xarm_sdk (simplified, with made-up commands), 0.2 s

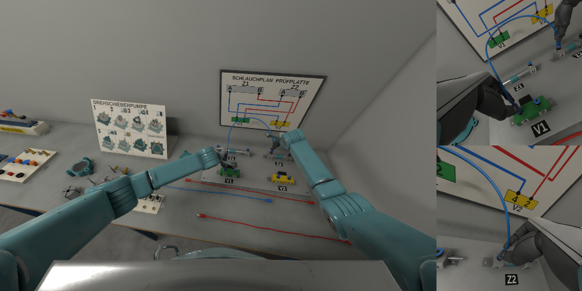R 604 -295 100, 14 20 -97, 81 -58 -1, 0, tips 16 35 124, 16 57 126, 6 43 74. L 498 -34 95, -2 -24 -97, -100 7 0, 0, tips 16 -36 124, 16 -58 125, 6 -44 74. Base. Head 0 49. Camera 100 0 688, 66 0 -75, 0 -100 0
right.set_servo_cartesian([604.2, -294.6, 99.6, -179.5, -14.2, 54.3])
right.set_gripper_position(0)
right.move_thumb(15.5, 35.4, 124.4)
right.move_index(16.4, 56.6, 125.7)
right.move_middle(5.7, 43.5, 74.2)
left.set_servo_cartesian([497.8, -33.7, 95.2, 180.0, -14.1, -93.9])
left.set_gripper_position(0)
left.move_thumb(15.6, -36.0, 124.1)
left.move_index(16.0, -58.1, 125.2)
left.move_middle(6.2, -43.8, 74.3)
base.move(0.0, 0.0, 0.0)
head.move(0.0, 48.8)

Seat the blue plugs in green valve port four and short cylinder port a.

right.set_servo_cartesian([604.2, -296.6, 96.6, -179.5, -14.2, 54.3])
right.move_thumb(15.5, 41.3, 122.4)
right.move_index(17.4, 46.6, 122.7)
right.move_middle(5.7, 43.5, 72.2)
left.set_servo_cartesian([498.8, -33.7, 93.2, 180.0, -14.1, -93.9])
left.set_gripper_position(5)
left.move_thumb(15.6, -34.9, 124.1)
left.move_index(16.0, -57.1, 125.2)
left.move_middle(5.7, -43.0, 73.8)
head.move(-0.1, 48.7)
